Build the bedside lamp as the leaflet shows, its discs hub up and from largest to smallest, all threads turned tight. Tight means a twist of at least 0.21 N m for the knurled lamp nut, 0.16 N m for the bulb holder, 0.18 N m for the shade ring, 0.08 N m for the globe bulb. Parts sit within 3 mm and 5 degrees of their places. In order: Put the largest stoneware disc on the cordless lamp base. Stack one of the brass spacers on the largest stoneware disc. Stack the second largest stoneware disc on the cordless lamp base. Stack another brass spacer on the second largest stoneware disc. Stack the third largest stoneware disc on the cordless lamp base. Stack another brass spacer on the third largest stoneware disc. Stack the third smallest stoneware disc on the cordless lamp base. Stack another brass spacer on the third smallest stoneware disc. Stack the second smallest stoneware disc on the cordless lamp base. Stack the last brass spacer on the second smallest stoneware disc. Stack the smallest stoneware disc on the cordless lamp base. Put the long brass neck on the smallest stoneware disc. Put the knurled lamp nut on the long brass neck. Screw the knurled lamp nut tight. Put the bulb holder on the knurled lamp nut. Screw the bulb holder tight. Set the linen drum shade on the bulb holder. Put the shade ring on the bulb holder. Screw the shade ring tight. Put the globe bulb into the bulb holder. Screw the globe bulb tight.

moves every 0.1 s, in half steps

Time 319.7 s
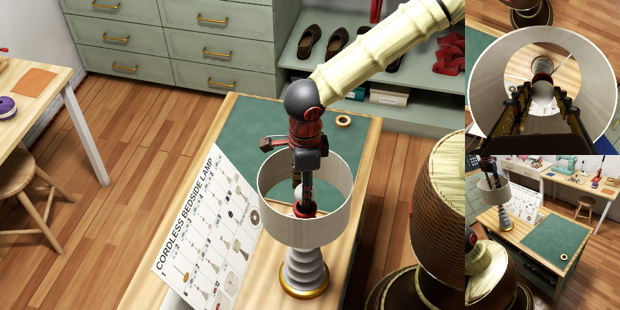C549 R511751434499600500503500400046e605637458

hold
hold
hold
R503498503500528500500
R503498503500558500500
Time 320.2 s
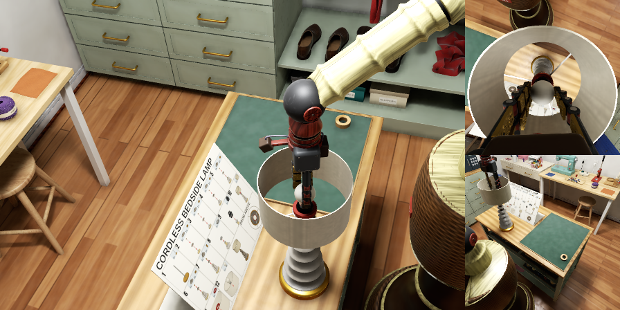C549 R511751434500600500496500400046e605637458

R503498503500588500500
R503498503500604500500
R504498501500614500500
R504498501500616500500
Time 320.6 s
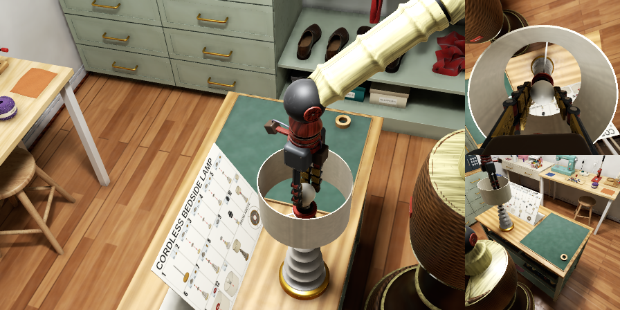C549 R511751434499600500433500426046e605637458

R504498501500616500500
R504498501500616500500
R502498501500616500500
R502498501498616499500
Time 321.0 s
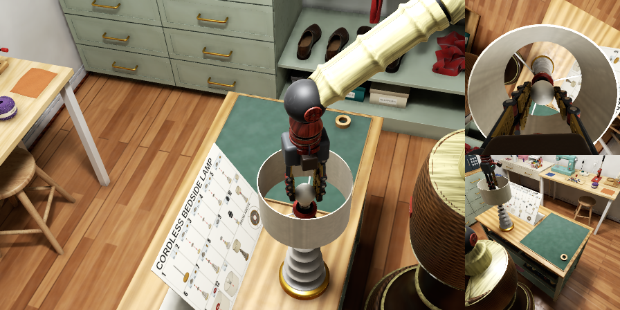C549 R511751434500600501400500500046e605637458

R502498501498616499500
R502498501500616500500
R500498500501614498500
R500498500500614500500
